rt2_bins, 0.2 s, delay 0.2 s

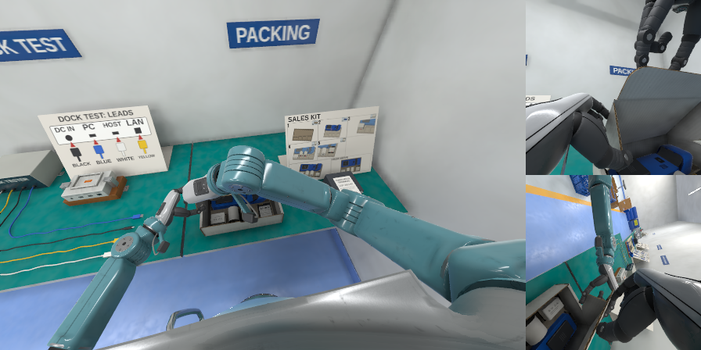R 405 80 251, 51 -1 -86, 2 100 0, 29, tips 14 16 124, 14 77 125, 7 43 74. L 470 128 149, 35 -79 -50, -81 1 -59, 38, tips 15 -11 124, 15 -84 125, 7 -44 72. Base. Head -12 50. Camera 114 -15 656, 62 -13 -77, -20 -98 0

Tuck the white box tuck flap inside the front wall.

0 125 128 117 128 123 128 178 128 128 128 128 128 128 128 128 128 128 128 128 128 128 128 195 128 128 128 128 128 128 128 128 127 128 128 128 128 128
